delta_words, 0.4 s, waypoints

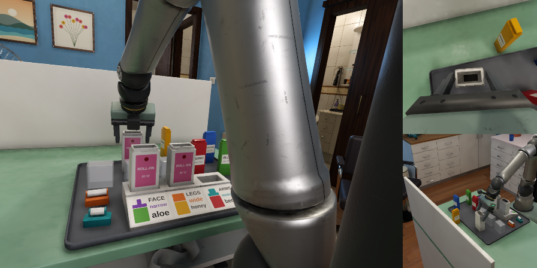R -191 174 639, -16 85 50, 95 0 30, 74. Base. Camera 277, 2 22 98, 100 -9 0

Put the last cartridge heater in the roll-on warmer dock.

R right 0 close 20 B500500500
